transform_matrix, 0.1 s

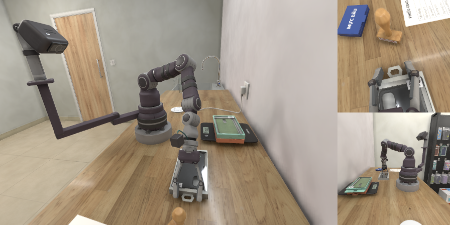R 355 -114 935, 42 -48 -77, -76 -66 0, 45. Camera 573 -304 1260, -77 53 -35, 59 81 -7
matrix: 0.506 -0.755 0.416 0.355 -0.585 -0.655 -0.478 -0.114 0.634 -0.001 -0.774 0.935; gripper: 0.045

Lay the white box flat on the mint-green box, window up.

matrix: 0.506 -0.755 0.417 0.356 -0.585 -0.656 -0.478 -0.114 0.634 -0.002 -0.773 0.929
